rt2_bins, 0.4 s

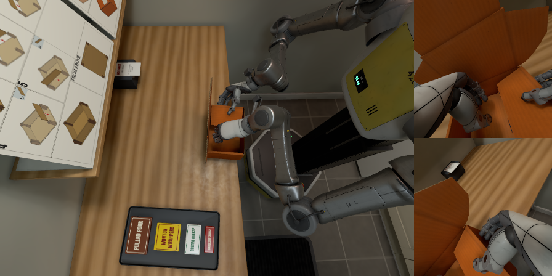R 535 -98 69, 46 72 -52, 44 -70 -57, 50, tips 13 17 134, 25 83 135, 7 84 135, -11 80 131. L 542 23 76, -1 -11 -99, -99 -10 2, 29, tips 15 -28 134, 25 -73 135, 6 -73 135, -11 -74 131. Base. Camera 654 307 814, -4 -34 -94, -100 5 3

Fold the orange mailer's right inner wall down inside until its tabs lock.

0 128 128 128 128 128 128 133 127 125 128 127 130 128 128 128 128 128 128 128 128 126 131 126 127 128 182 128 128 128 128 128 128 128 128 128 128 128 128 128 128 128
